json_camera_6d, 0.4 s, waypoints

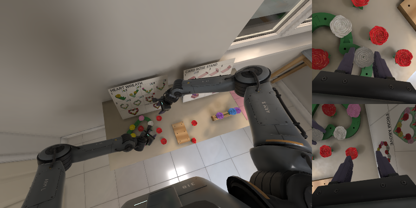R 28 38 810, -33 42 85, -24 -90 35, 57. L -31 232 823, 32 1 95, 80 54 -27, 44. Base. Camera 892, 0 -36 -93
{"right": {"position": [0.028, 0.038, 0.810], "rotation": [-0.911, 0.089, -0.402, -0.244, -0.903, 0.353], "gripper": 0.057}, "left": {"position": [-0.031, 0.232, 0.823], "rotation": [0.514, -0.842, -0.166, 0.797, 0.540, -0.271], "gripper": 0.044}, "base": [0.000, 0.000, 0.000]}

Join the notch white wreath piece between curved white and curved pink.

{"right": {"position": [0.028, 0.038, 0.810], "rotation": [-0.911, 0.087, -0.402, -0.242, -0.904, 0.352], "gripper": 0.057}, "left": {"position": [-0.032, 0.234, 0.825], "rotation": [0.511, -0.840, -0.181, 0.803, 0.542, -0.249], "gripper": 0.035}, "base": [0.000, 0.000, 0.000]}
